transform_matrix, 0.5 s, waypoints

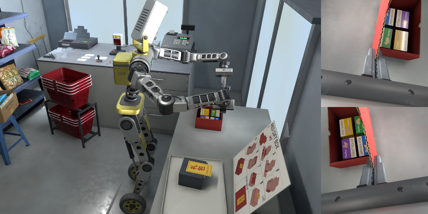R 545 -260 1032, 15 66 -74, 99 -13 8, 2. L 588 67 1033, -2 -67 -74, -99 13 -8, 2. Base. Camera 287 -1617 1801, -6 87 -49, 100 8 1
right matrix: 0.042 0.988 0.145 0.545 0.743 -0.128 0.656 -0.260 0.668 0.081 -0.740 1.032; gripper: 0.002
left matrix: -0.153 -0.988 -0.024 0.588 -0.731 0.129 -0.670 0.067 0.665 -0.085 -0.742 1.033; gripper: 0.002
base: 0.000 0.000 0.000

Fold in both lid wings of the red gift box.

right matrix: 0.252 0.907 0.338 0.529 0.689 -0.413 0.595 -0.256 0.680 0.083 -0.729 1.031; gripper: 0.000
left matrix: 0.071 -0.982 0.173 0.572 -0.727 -0.170 -0.666 0.067 0.683 -0.078 -0.726 1.033; gripper: 0.000
